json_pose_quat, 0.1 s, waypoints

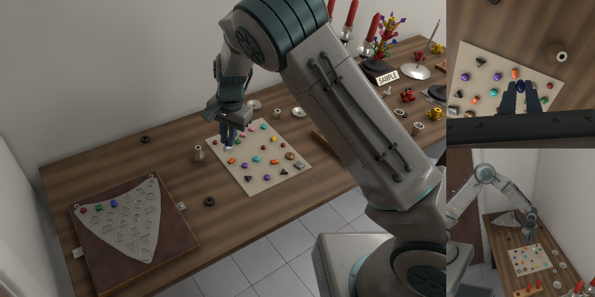R 333 -448 89, 0 0 -100, 84 -55 0, 13. Base. Camera 381 229 746, -4 -70 -71, -100 3 2
{"arm": {"position": [0.333, -0.448, 0.089], "rotation": [0.000, 0.880, 0.476, 0.002], "gripper": 0.013}, "base": [0.000, 0.000, 0.000]}

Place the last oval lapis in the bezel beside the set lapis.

{"arm": {"position": [0.352, -0.434, 0.094], "rotation": [0.000, 0.857, 0.516, 0.003], "gripper": 0.000}}
